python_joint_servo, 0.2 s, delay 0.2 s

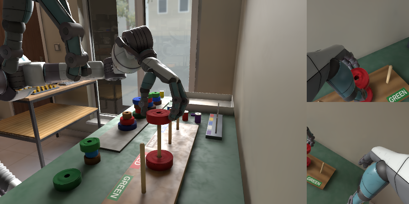R joints 136 46 -61 97 73 -101 45, 785 -230 1214, 0 0 -100, 100 0 0, 119, tips 21 -14 152, 30 130 154, 6 130 155. L joints 125 37 -71 91 73 -71 54, 882 57 1047, -3 -32 -95, -99 10 0, 70, tips 22 -13 153, 30 -103 154, 6 -104 154. Torso joints 293. Base. Camera 1054 -468 1246, -32 90 -29, 94 33 -1
right.servo_j([2.367, 0.800, -1.067, 1.689, 1.266, -1.755, 0.779])
right.gripper.move(0.119)
right.move_thumb(0.021, -0.014, 0.152)
right.move_index(0.030, 0.130, 0.154)
right.move_middle(0.006, 0.130, 0.155)
left.servo_j([2.180, 0.650, -1.233, 1.584, 1.279, -1.244, 0.941])
left.gripper.move(0.070)
left.move_thumb(0.022, -0.013, 0.153)
left.move_index(0.030, -0.103, 0.154)
left.move_middle(0.006, -0.104, 0.154)
torso.move(0.293)
base.move(0.000, 0.000, 0.000)

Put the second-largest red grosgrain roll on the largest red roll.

left.servo_j([2.138, 0.661, -1.239, 1.605, 1.247, -1.215, 0.950])
left.gripper.move(0.055)
left.move_thumb(0.022, -0.031, 0.152)
left.move_index(0.030, -0.092, 0.154)
left.move_middle(0.006, -0.097, 0.153)
